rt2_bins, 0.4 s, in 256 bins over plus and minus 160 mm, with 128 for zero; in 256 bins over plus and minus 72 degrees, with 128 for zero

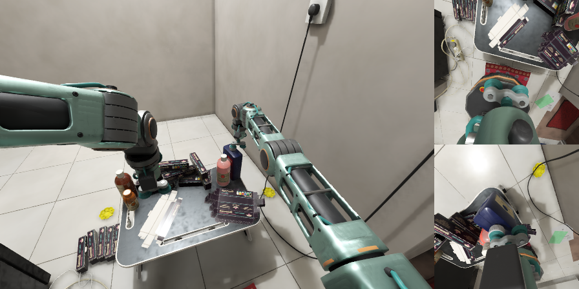R 756 -335 460, 1 0 -100, -29 -96 -1, 0. L 456 38 618, 0 0 -100, 0 -100 0, 40. Camera 131 -26 987, 76 -24 -60, -31 -95 0

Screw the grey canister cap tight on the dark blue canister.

0 121 132 126 128 128 87 255 128 128 128 128 128 128 0
